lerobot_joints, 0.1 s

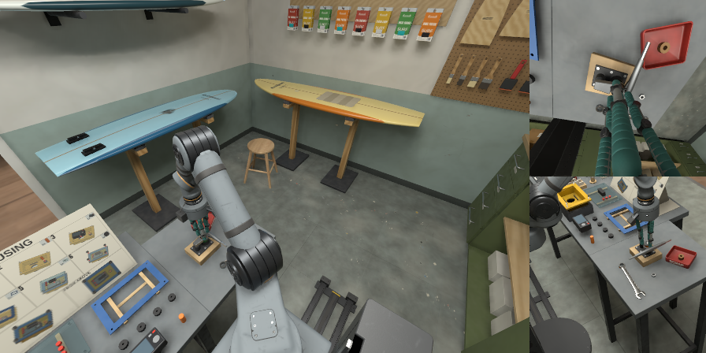R joints 44 -29 42 108 -8 35 -84, 527 -202 97, 0 0 -100, 86 -50 0, 28. Torso joints 828. Base. Camera -9 100 853, 46 -63 -63, -81 -59 0
{"j1.pos": 44.0, "j2.pos": -29.0, "j3.pos": 41.7, "j4.pos": 107.9, "j5.pos": -8.5, "j6.pos": 35.2, "j7.pos": -84.2, "grip.pos": 22, "t1.pos": 827.8, "forward.pos": 0.0, "left.pos": 0.0, "turn_left.pos": 0.0}

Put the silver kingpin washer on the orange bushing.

{"j1.pos": 43.9, "j2.pos": -29.0, "j3.pos": 41.3, "j4.pos": 107.8, "j5.pos": -8.8, "j6.pos": 35.8, "j7.pos": -84.2, "grip.pos": 28, "t1.pos": 827.8, "forward.pos": 0.0, "left.pos": 0.0, "turn_left.pos": 0.0}
